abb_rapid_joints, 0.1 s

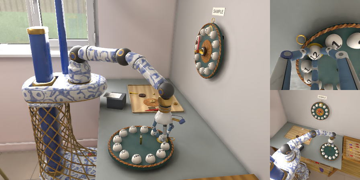R joints 32 80 -41 42 44 68 95, 511 -454 51, 1 0 -100, -91 -42 -1, 32, tips 0 -25 145, 21 13 145, -19 11 145. Torso joints 582. Base. Camera 257 -1304 660, 11 92 -38, 99 -11 3
MoveAbsJ [31.8,79.5,-41.0,42.5,44.5,68.1,94.8], vmax, fine, tool0;
g_MoveTo 32.1;
Set_thumb [0.0,-25.0,145.3];
Set_index [21.1,12.9,145.3];
Set_middle [-19.5,11.1,145.3];
Set_torso [582.0];
Set_base [0.0,0.0,0.0];

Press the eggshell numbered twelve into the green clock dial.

MoveAbsJ [31.5,78.4,-41.0,43.5,44.2,68.5,94.6], vmax, fine, tool0;
g_MoveTo 33.7;
Set_thumb [0.0,-25.2,144.8];
Set_index [22.0,13.9,145.2];
Set_middle [-20.4,12.1,145.2];
Set_base [0.0,-0.1,0.0];
